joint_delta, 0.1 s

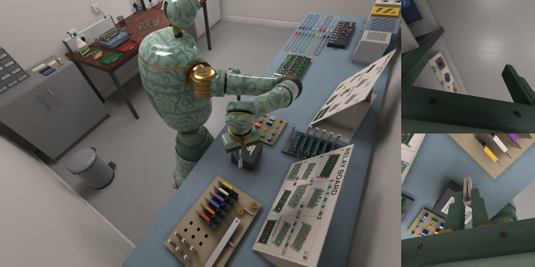R joints 93 36 72 130 28 137 -119, 43 -538 1082, 0 -1 -100, -99 17 0, 11. L joints 14 -3 -23 91 42 -122 65, 398 105 706, 0 0 -100, 0 100 0, 110. Torso joints 327. Base. Camera -166 -869 1697, 16 62 -77, 89 -42 -15

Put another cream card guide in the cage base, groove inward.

R495395466517439555599495 L500500500500501500500500 B500500500
